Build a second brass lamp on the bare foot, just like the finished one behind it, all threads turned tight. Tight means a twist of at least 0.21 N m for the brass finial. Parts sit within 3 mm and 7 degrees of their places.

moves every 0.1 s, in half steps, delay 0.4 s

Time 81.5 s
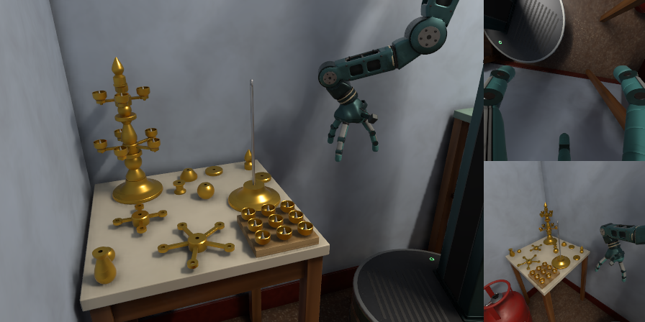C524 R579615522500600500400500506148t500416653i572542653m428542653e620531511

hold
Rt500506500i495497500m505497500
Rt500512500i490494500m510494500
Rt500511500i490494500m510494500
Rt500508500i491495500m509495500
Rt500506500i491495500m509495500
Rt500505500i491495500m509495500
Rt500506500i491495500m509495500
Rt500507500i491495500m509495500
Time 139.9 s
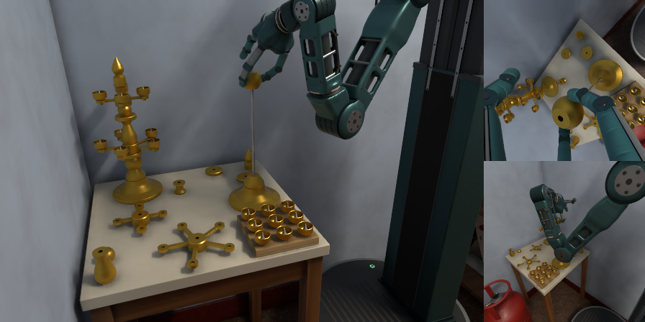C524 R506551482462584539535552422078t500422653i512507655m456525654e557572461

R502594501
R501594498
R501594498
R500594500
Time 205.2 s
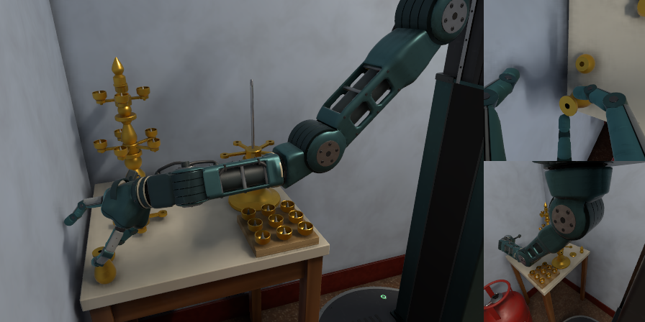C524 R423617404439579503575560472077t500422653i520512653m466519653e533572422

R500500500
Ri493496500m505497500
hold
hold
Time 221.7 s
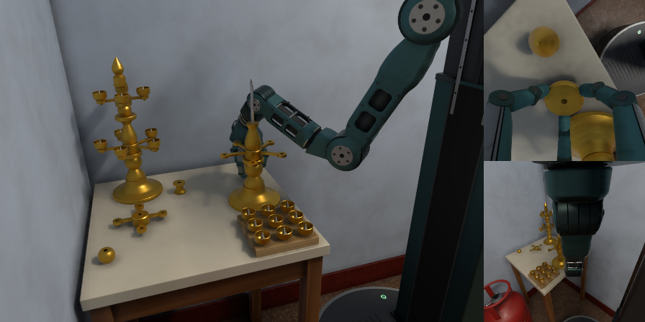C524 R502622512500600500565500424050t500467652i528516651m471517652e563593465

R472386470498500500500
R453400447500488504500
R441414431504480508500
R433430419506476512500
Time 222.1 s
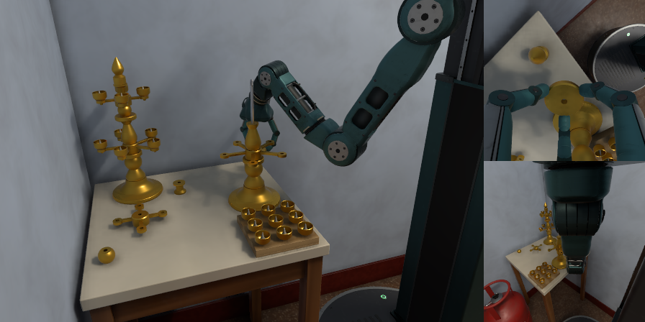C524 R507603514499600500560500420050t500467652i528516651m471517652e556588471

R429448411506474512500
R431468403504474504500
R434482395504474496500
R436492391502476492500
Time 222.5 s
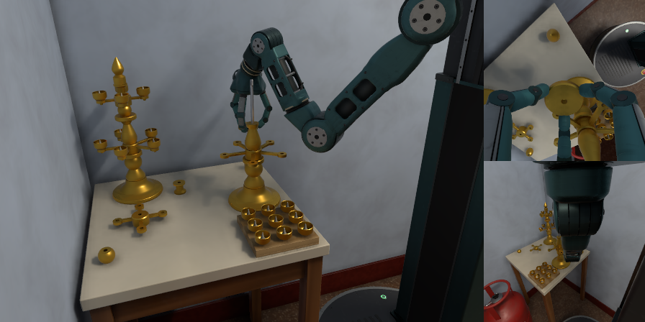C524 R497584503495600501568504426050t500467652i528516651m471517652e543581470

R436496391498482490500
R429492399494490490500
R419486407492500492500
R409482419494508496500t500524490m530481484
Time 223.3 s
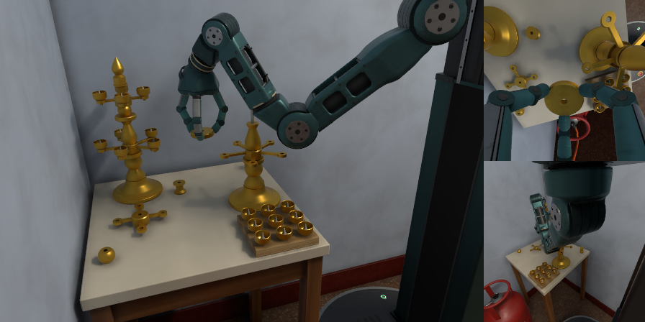C524 R465576460501600499583499444050t500467652i528516651m471517652e524567448

R460490487498510502500m530481484
R480494498m530481484
Rm530481484
Rm530481484
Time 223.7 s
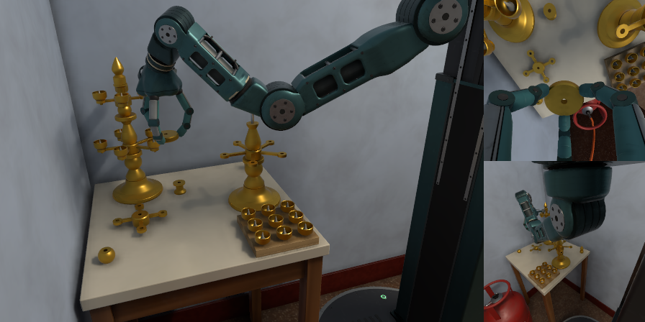C524 R449573451501600499576499436050t500467652i528516651m471517652e515552442

R500498500500500502500m530481484
Rm530481484
R500504500m530481484e500508500
R502516500m530481484e500518500
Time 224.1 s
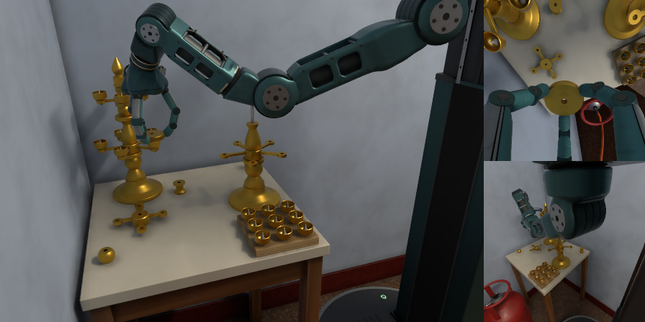C524 R445572450501600499574499433050t500467652i528516651m471517652e514550442

R502528500i471484485m530481484e500530500
R500540500m530481484e500538500
R500550500m530480484e502546500
R500552500m530480484e502548500
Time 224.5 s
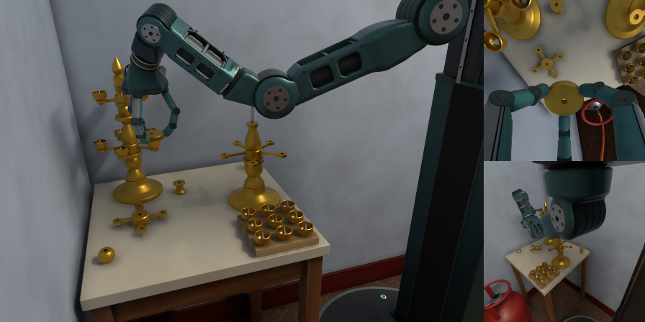C524 R445573450500600499574499433050t500467652i528516651m471517652e514552442

R500550500m530480484e502548500
R500544500m530480484e500544500
R502542500m530480484e500542500
R502534500m530480484e498538500
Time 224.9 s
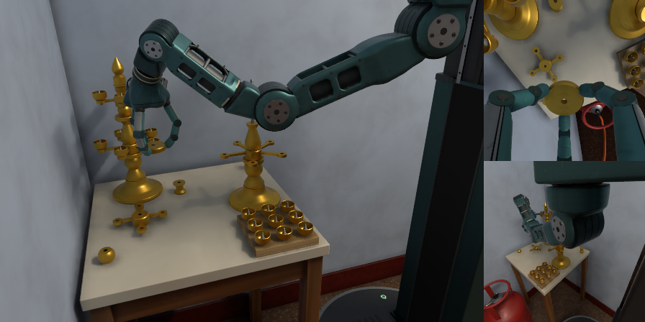C524 R445582450500600499574499433050t500467652i528516651m471517652e514561442

R500536500m530480484e498540500
R500542500m530480484e498544500
R500548500m530480484e500546500
R500544500m529480484e500544500
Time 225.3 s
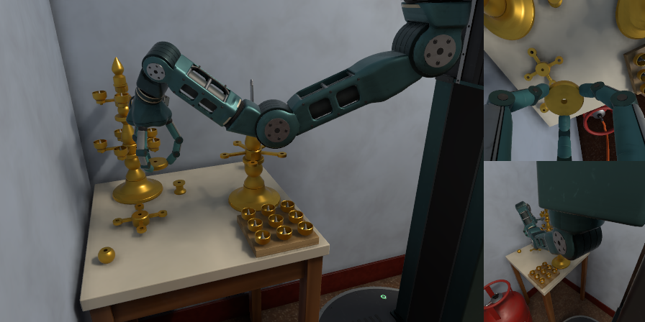C524 R445593450500600499574499433050t500467652i528516651m471517652e514570442

R500540500m529480484e500542500
R502540500m529480484e500542500
R502538500m529480484e500540500
R500538500m529480484e500538500
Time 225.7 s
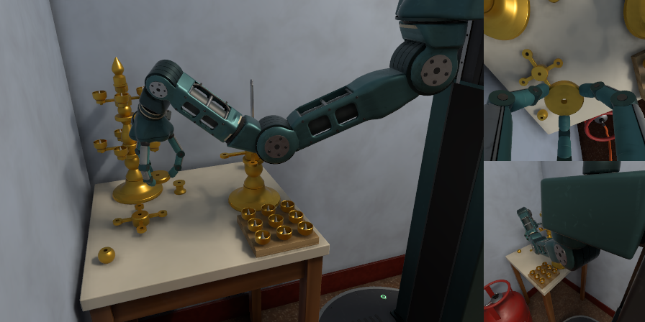C524 R445601450500600499574499433050t500467652i528516651m471517652e514579442

R500536500m529480484e498538500
R500536500m529480483e498540500
R500532500m529480483e496538500
R500520500m529480484e498526500
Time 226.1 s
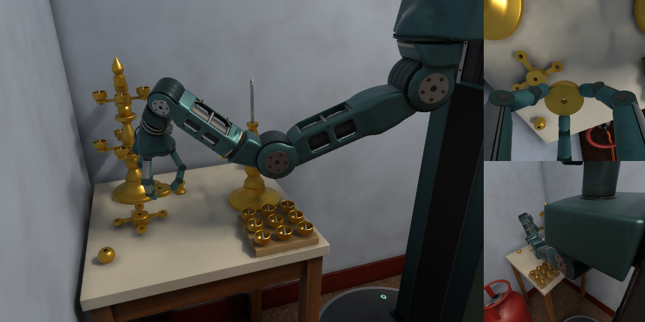C524 R445610450500600499574499433050t500467652i528516651m471517652e514588442

R500508500m529480484
Rm529480484
Rm529480484
Rm529480484
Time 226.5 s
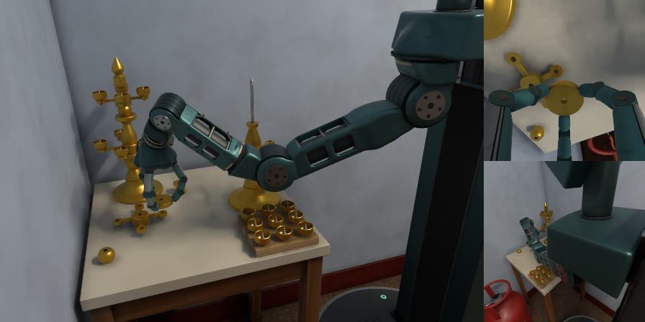C524 R445617450500600499574499433050t500467652i528516652m471517651e514595442

Rm529480484
Rm529479484
R488498496500502500500m529479484
R474496492m529479484
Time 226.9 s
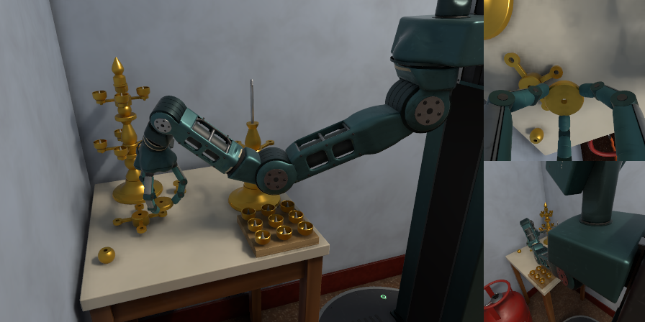C524 R445617450500600499574499433050t500467652i528516651m471517651e514595442

R456498493m529479484
R444502503m529479484
R446508515500496500500m529479484
R456512523500492502500m529479484
R470514520500490502500m529479484
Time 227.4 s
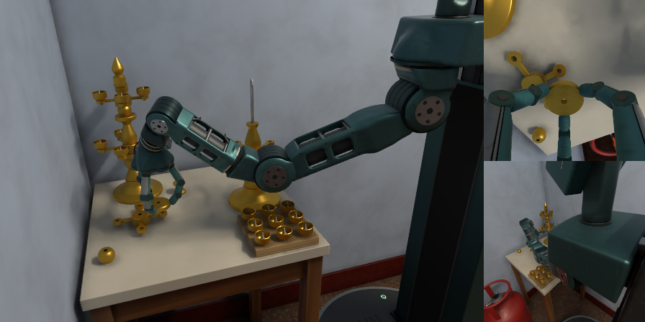C524 R440617449500600499574499433050t500467652i528516651m471517651e512590441

R480512514500492502500m529479484
R490508504m529479484
Rm529479484
Rm529479484
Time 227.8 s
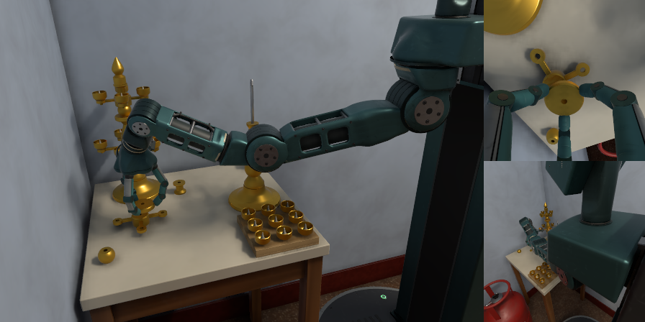C524 R431620453501600499577499436050t500467652i528516651m471517651e508578444

Rm529479484
R500500502m529479484
R500510502m529479483
R502518504502500500500m529479483
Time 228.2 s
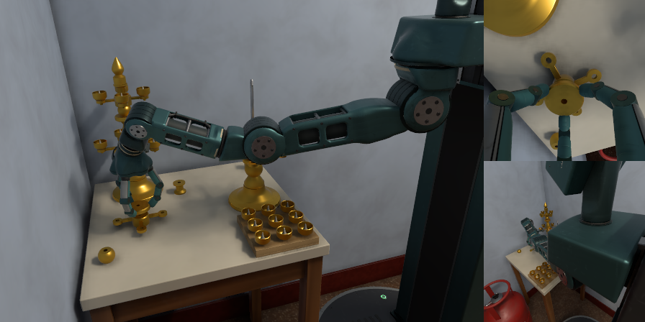C524 R430621453500600499578499437050t500467652i528516651m471517651e508577444

R502520502m529479483
R500514500m529479483
Rm529479483
Rm529479483
R500500500m529479483
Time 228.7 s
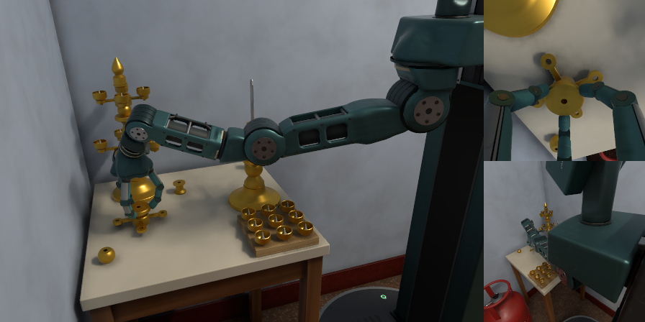C524 R430623454500600500578499437050t500467652i528516651m471517651e508579444

Rm529479483
Rt500519493i478487490m523484489
Rt500506498i492495497m508494497
Rt500499500i501500500m499500500
Rt500499500
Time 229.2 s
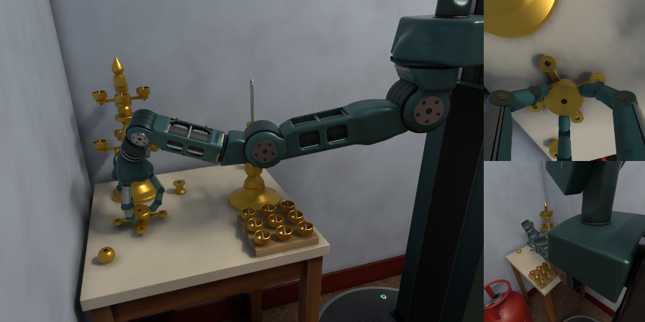C524 R430625454500600500578500437052t500466652i529517652m470517652e508579444

Rt500499500i501501500m499501500
Rt500498500i501501500m499501500
Rt500495500i505503500m496503500
Rt500493500i506504500m494503500
Rt500495500m496502500
hold
Rm499500501
hold
R500498500i501500501
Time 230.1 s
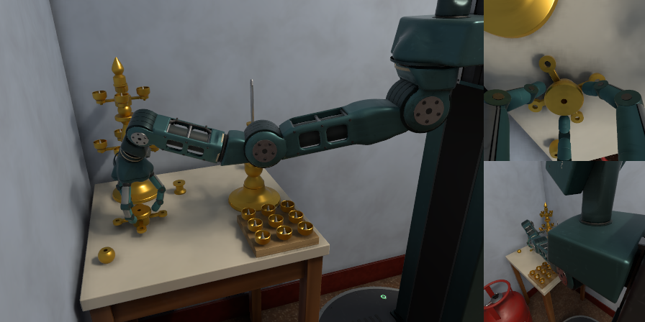C524 R430625454500600500578500437067t500458652i536521652m464521652e508579444

R500482500
R500468500500500502500
R500464500504500506500
R500472500510502508500
R500476498518504520500
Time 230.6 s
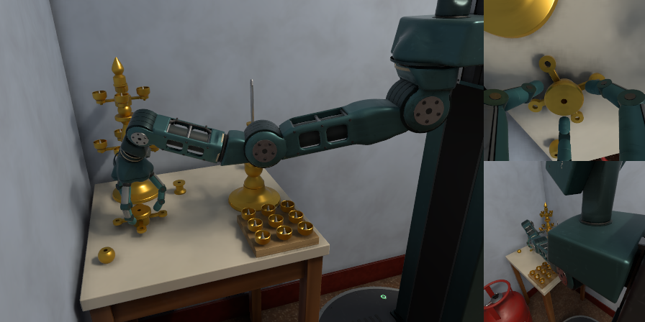C524 R430622454500600500578500437069t500457652i537522653m463521653e508578444

R502478500526508532500
R510484506525512542500
R514490514523516546500
R516502522517518544500
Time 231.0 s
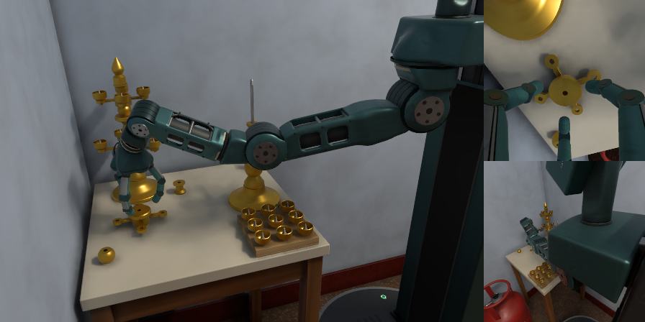C524 R429617454492600506577510437069t500457652i537522653m463521653e509583442

R514510524511520536500
R508514520506516526500
R504516510502510518500
R502510504500506510500
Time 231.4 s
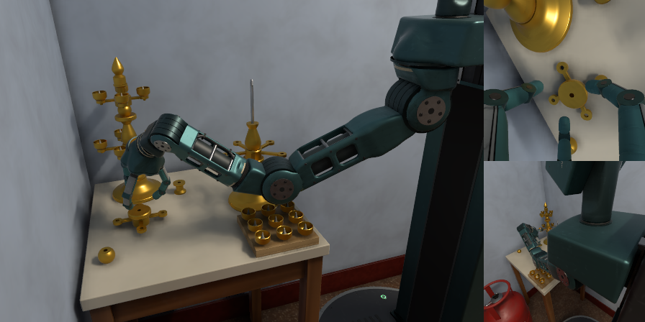C524 R431614457464590524562542433069t500457652i537522653m463521653e519604438

hold
hold
hold
Rt500479500i491495501m484509500
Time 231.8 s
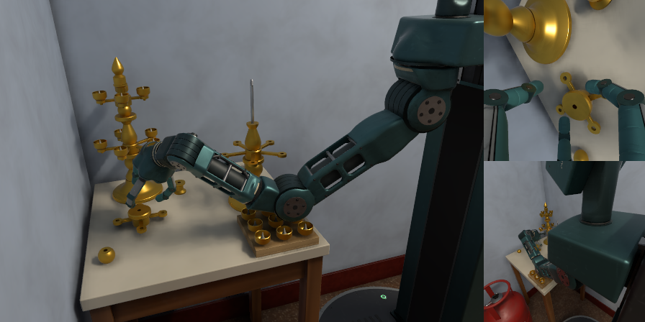C524 R432617460454584529549552430069t500457652i537522653m463521653e524611437

Rt500480500
Rt500483500i491495501m484509500
Rt500490500i490494499m488507499
Rt500492500i489494498
Rt500493500
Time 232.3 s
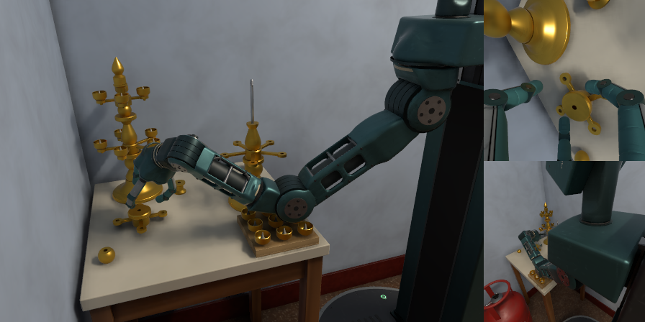C524 R432617460454584530549552430084t500442652i532518654m452528653e524611437

Rt500493500i496498499
Rt500494500
Rt500494500
hold
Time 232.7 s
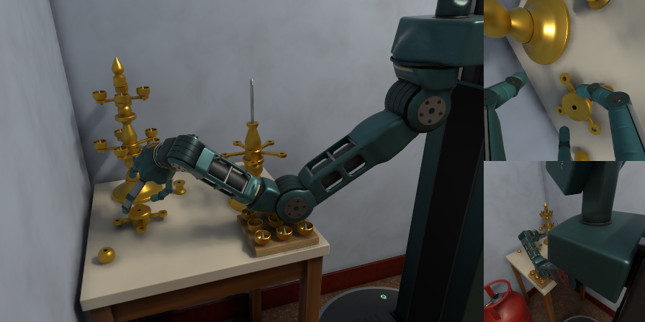C524 R432617460454584530549552430091t500430652i520512652m441534652e524611437

hold
hold
R500518502
R498536502500500498500
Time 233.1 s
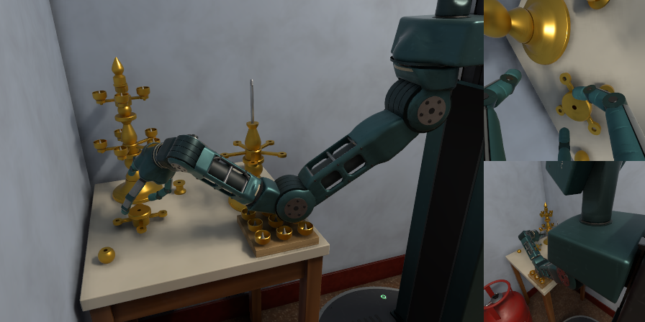C524 R432617460454584530549552430096t500422652i519511652m440534652e524611437

R500538502
R500526500
R502522500
hold
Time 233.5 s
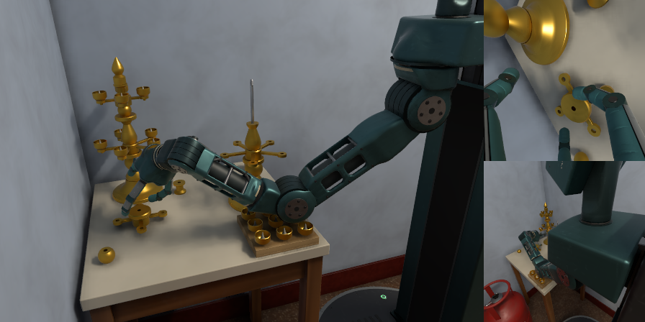C524 R432620460454584530549551430097t500422652i519511652m440535652e524612438

R500498500500500500500
hold
hold
hold
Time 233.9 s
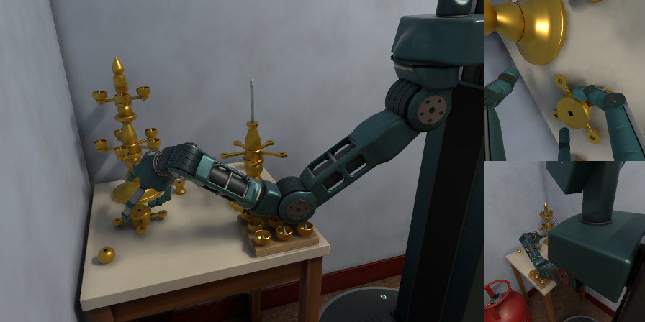C524 R431622460454584530548552429097t500422652i519511652m440535652e525612438

hold
R498494500500500500500
R496488500
R494482500
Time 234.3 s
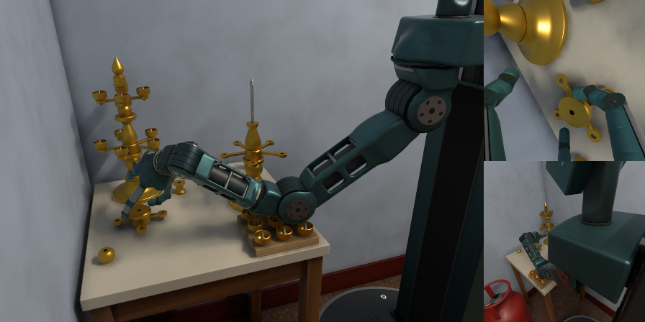C524 R431621460453583529548552429097t500422652i519511652m440535652e525612438

R496488498
hold
hold
R500500500
hold
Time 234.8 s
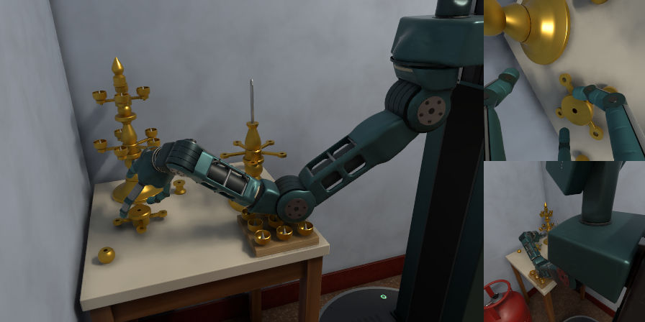C524 R430619460453583530548552429097t500422652i519511652m440535652e523611438

R500492500
R500478500
R500468500
R500470500500504500500
R502482498498510500500
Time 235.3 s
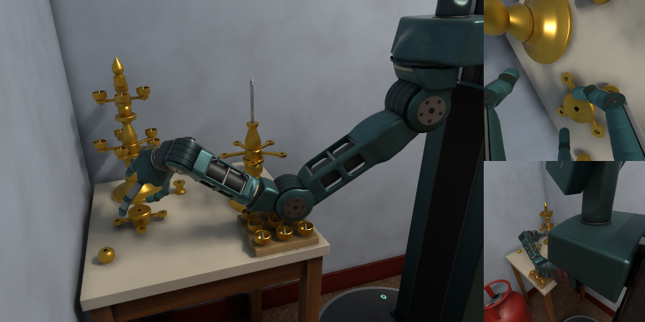C524 R430617460453583530548552429097t500422652i519511652m440535652e523610437

R506496496498522498500
R510510496498530496500
R512518494500534498500
R512522494502530500500
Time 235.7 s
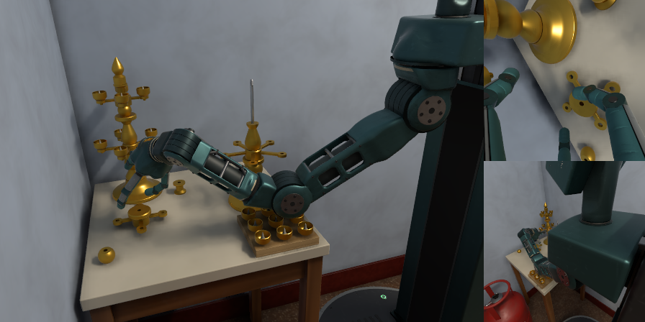C524 R430612460455584531545551427097t500422652i519511652m440535652e521607437

R508518496502522500500
R506512498502514500500
hold
R500502500
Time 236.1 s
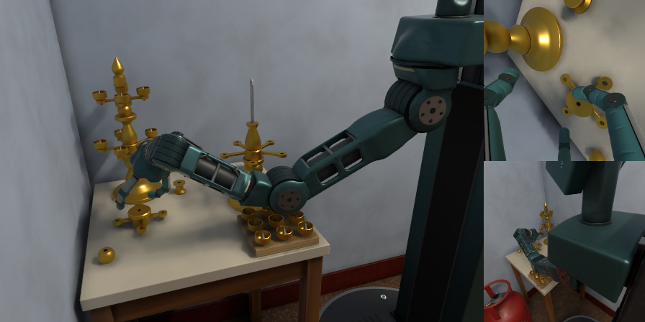C524 R433616459463584540528551419097t500422652i519511652m440535652e519603433

hold
hold
R502518500500500498500
R502534502
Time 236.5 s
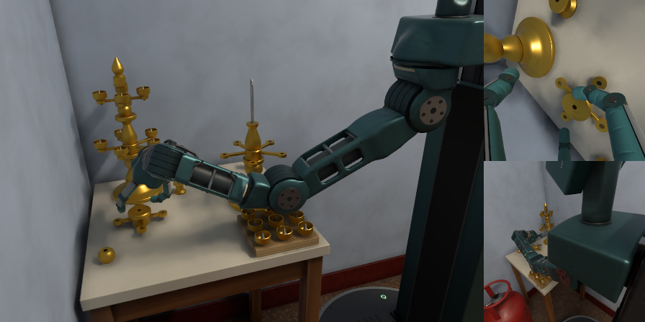C524 R433617459465584542525552418097t500422652i519511652m440535652e518601432

R502538502
R500528502
R500516500
hold
hold
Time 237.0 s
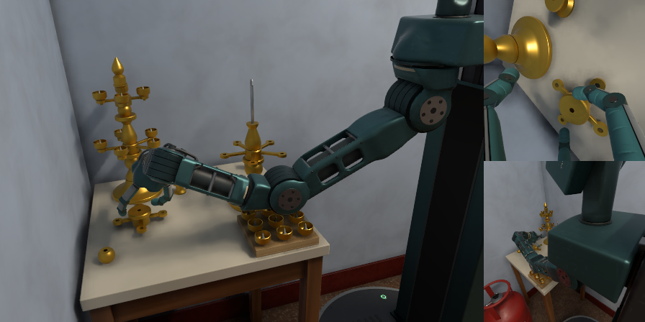C524 R434622459466584542525551418097t500422652i519511652m440535652e519603432

hold
hold
hold
hold
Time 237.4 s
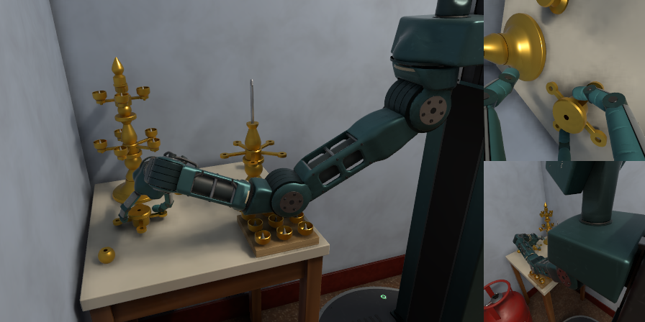C524 R434624459466584542525551418097t500422652i519511652m440535652e520604432

R500498498
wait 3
Ri493496501m511494500
hold
Ri493496500m509495500
Ri491495498m509495500
Ri491495498m512493500
Ri491495498m515491500
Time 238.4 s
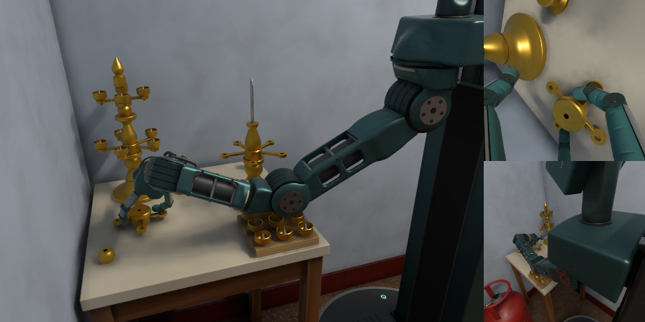C524 R434624459466584542525551418090t500422652i516510653m445532652e520604432

Ri490494496m516491499
Ri490494496
hold
hold
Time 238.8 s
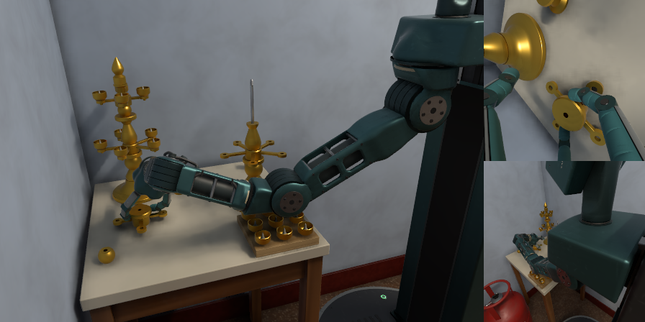C524 R434624459466584542525551418086t500422652i513507655m448530652e520604432

R500494500
R500486500
R500482500
R500482500
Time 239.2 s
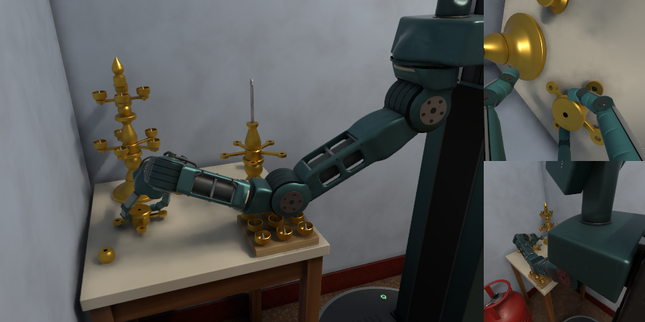C524 R434624459466584542525551418085t500422652i512507655m448530652e520604432

R500488500
hold
hold
hold
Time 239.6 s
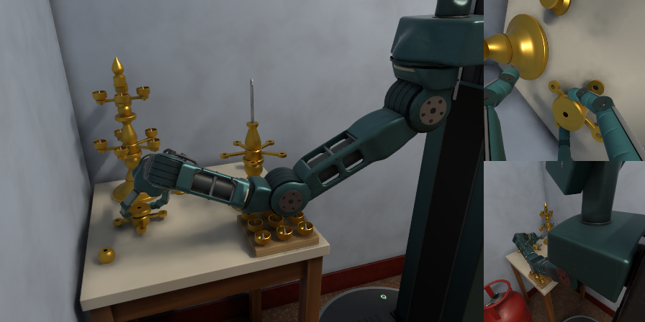C524 R434622459466584542525551418085t500422652i513507656m449530652e519603432

R504478502
R506450504
R508416508
R510394510
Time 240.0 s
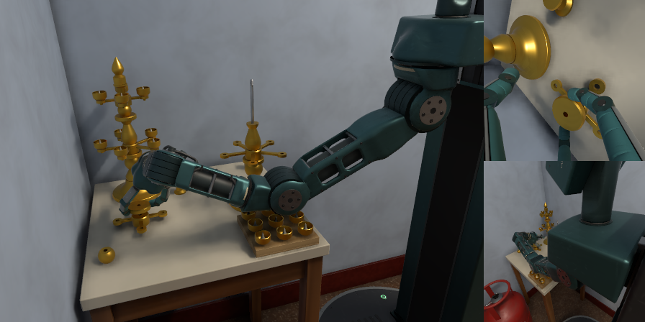C524 R433620459466584542525551418085t500422652i513507656m449530652e519602432

R514380514500498500500
R518376516500494500500
R520376518500492500500
R520376518502492500500
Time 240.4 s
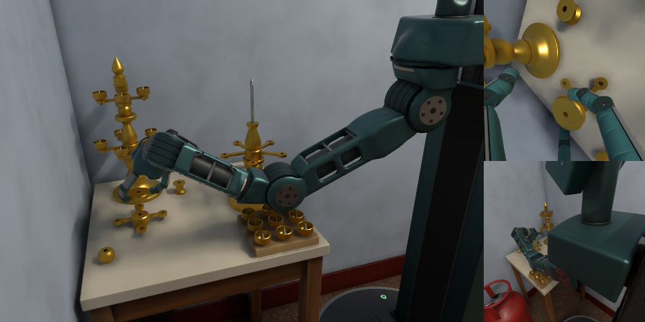C524 R435602461466584542525551418085t500422652i513507656m449530652e516598432

R522376520502490500500
R522378520500486502500
R522376522500482502500
R520376522500478502500
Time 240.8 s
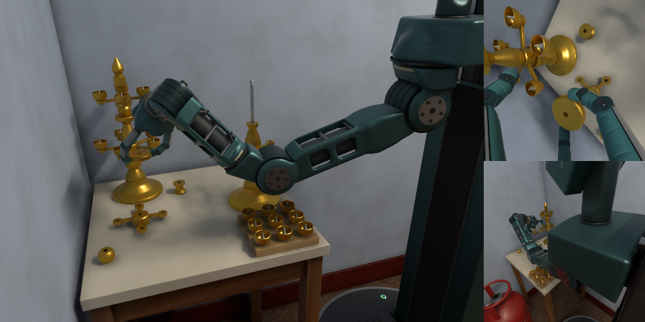C524 R439580464464584541529552420085t500422652i513507656m449530652e511587433

R522376522502474500500
R524378522502472500500
R526378522500468502500
R528378524500462502500
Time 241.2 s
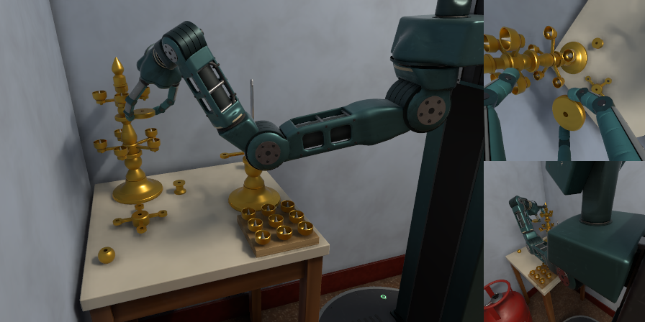C524 R443555468459583536539552424085t500422652i513507656m449530652e507572437

R534380525500458502500
R542384525500454502500
R550394523498450502500
R556408523498448502500
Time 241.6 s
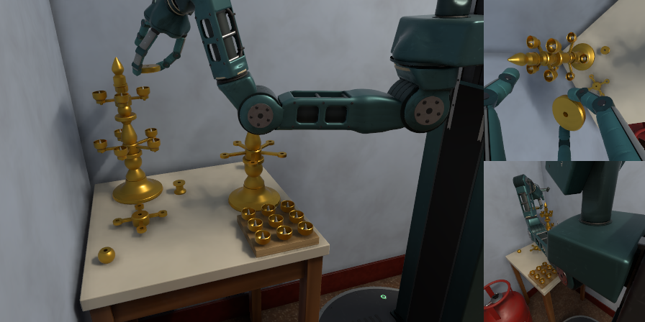C524 R448530473451583527555553435085t500422652i513507656m449530652e506554446

R560436521500448502500
R562466517500448502500
R562504515500448500500
R560534513500450500500
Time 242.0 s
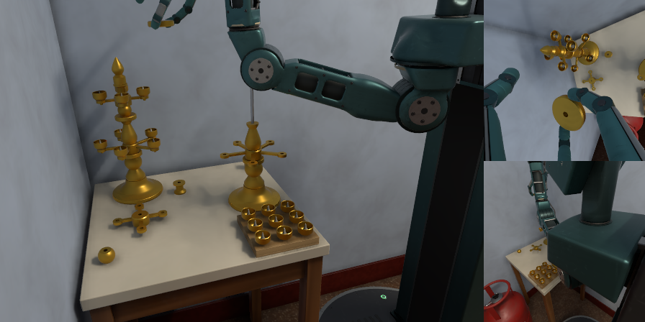C524 R457508477444583508573554458085t500422652i513507656m449530652e511535462

R560568509500450500500
R562592503498452500500
R564606499498456498500
R562610495498462498500
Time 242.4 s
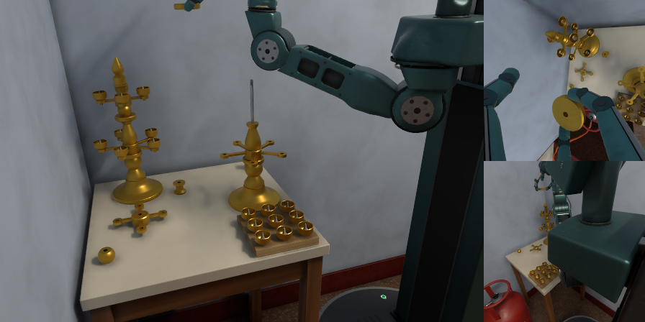C524 R470506479444582490583555488085t500422652i513507656m449530652e518534482

R554602493498468498500
R546588493496476498500
R536564493496482496500
R526544494498488496500
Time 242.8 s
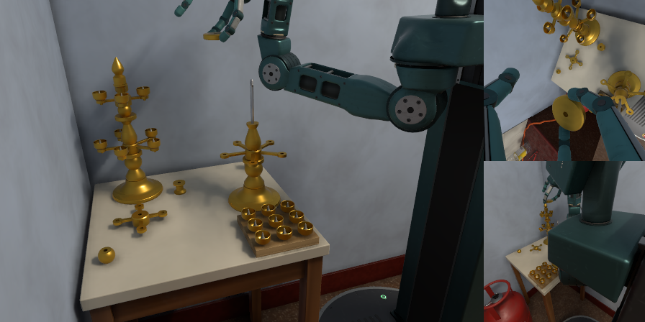C524 R483526479449582474582555514085t500422652i513507656m449530652e524554498

R512522496498494498500
hold
hold
hold
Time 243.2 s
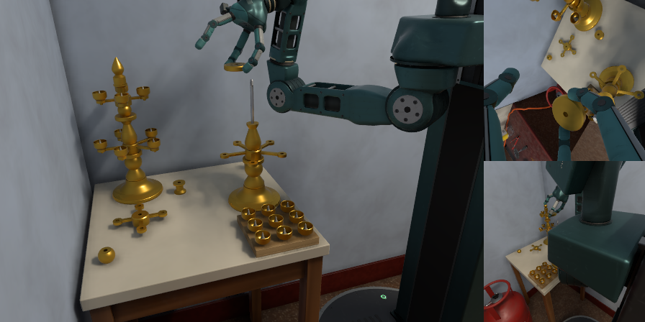C524 R491540478454582467580555525085t500422652i513507656m449530652e529568504

R516502508
R530504516500500498500
R536508523
R534512521
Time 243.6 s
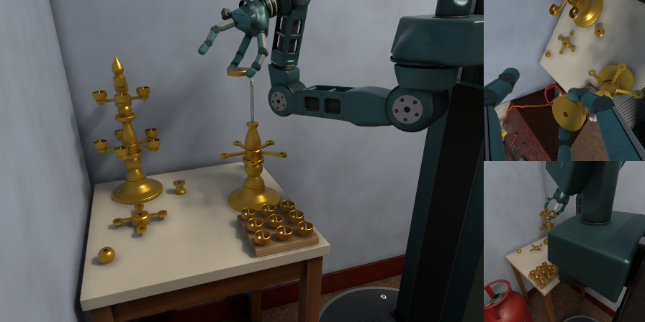C524 R492541478454582466580555525085t500422652i513507656m449530652e529569504

R520516512
R508516504
R500516500
R500514500
